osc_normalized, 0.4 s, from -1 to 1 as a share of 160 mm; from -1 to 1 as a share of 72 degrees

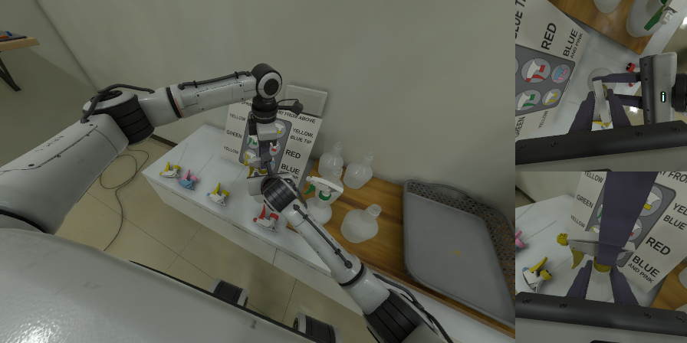R 550 143 508, 70 37 -62, 47 -88 0, 37. L 546 140 582, 1 -1 -100, -90 -44 0, 27. Base. Camera 145 25 995, 63 21 -74, 32 -95 0

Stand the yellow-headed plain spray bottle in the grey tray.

[0.000, 0.000, -0.002, 0.000, 0.000, 0.000, 0.54, 0.001, 0.001, 0.016, 0.000, 0.000, 0.000, 0.31, 0.000, 0.000, 0.000]
